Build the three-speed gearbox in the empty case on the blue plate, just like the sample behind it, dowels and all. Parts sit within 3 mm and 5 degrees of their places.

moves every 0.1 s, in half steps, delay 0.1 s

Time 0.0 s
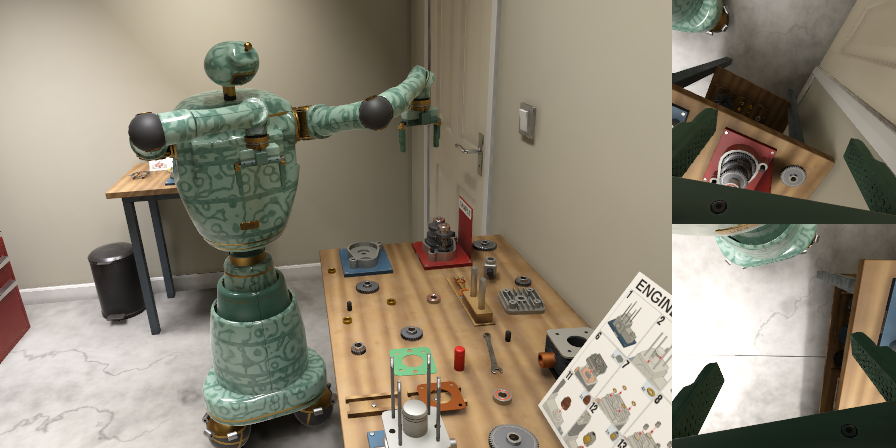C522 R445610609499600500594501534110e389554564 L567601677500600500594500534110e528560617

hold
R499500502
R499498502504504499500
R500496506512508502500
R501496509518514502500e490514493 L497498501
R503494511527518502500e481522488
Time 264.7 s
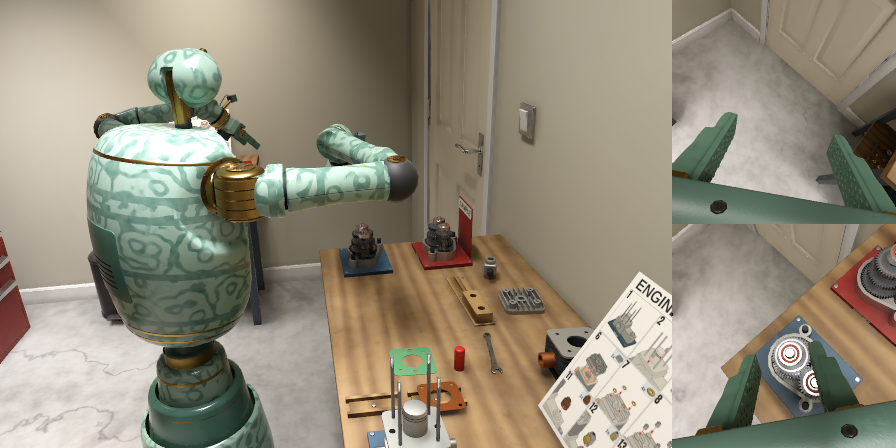C522 R513612605526581553590500456042e531576512 L426593691554571545564500423079e327566650

R489412469498516499500
R491426474500514500500
R493446481500510500500
R497470491
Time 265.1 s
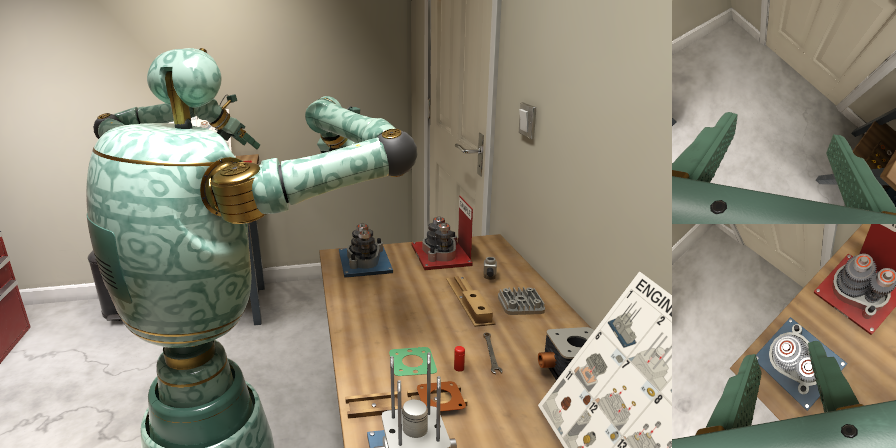C522 R511595600532581550585500447042e530562511 L426593691554571545564500423079e327566650

hold
hold
hold
hold
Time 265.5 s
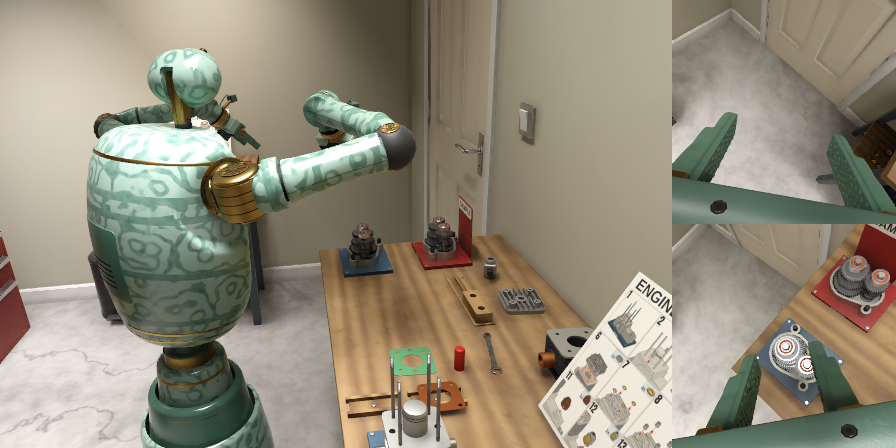C522 R511592599532581549584500446042e530558510 L426593691554571545564500423079e327566650

hold
hold
hold
hold
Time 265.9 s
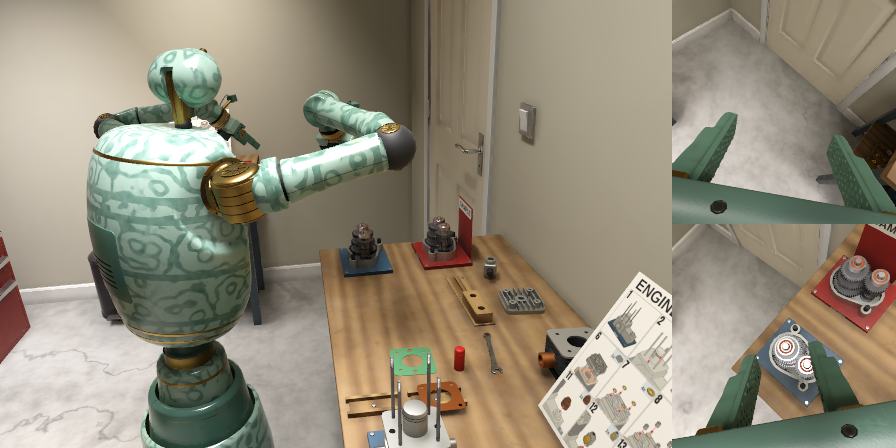C522 R511592599532581549584500446042e530558511 L426593691554571545564500423079e327566650

hold
hold
hold
hold
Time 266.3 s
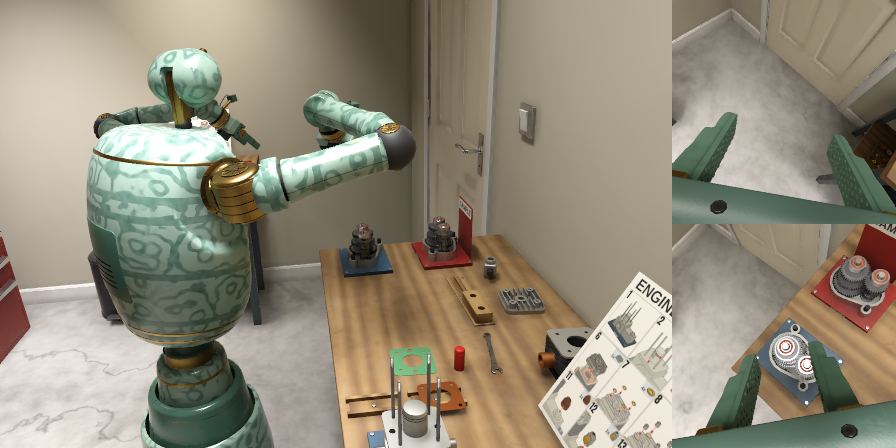C522 R511592599532581549584500446042e530558511 L426593691554571545564500423079e327566650

done
